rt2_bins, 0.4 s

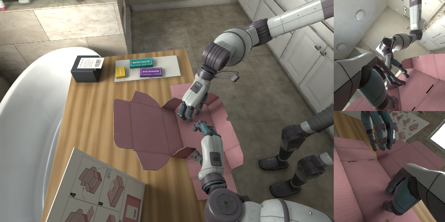R 735 -71 24, 1 3 -100, 82 57 3, 26, tips 22 35 154, 30 81 155, 6 81 154. L 756 91 91, 19 -68 -71, 24 73 -64, 65, tips 22 -16 153, 30 -101 154, 6 -101 154. Base. Camera 897 404 723, -7 -59 -81, -99 14 -2

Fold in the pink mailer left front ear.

0 128 128 128 128 128 128 195 128 128 128 128 128 128 128 128 128 73 170 112 123 143 172 113 128 128 128 128 128 128 128 128 128 128 128 128
